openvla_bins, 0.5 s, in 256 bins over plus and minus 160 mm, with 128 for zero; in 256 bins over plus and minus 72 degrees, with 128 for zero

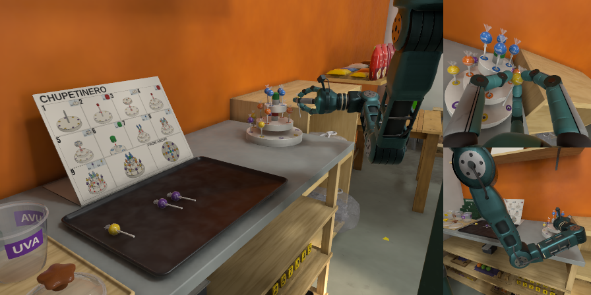R 295 -180 1301, -65 -15 75, 76 -11 64, 18, tips 0 -18 152, 15 9 152, -15 9 153. Base. Camera 1237, -1 -94 -33

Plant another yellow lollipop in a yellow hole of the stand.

137 156 163 144 127 143 6 128 128 128 129 128 128 128 128 128 128 128 128
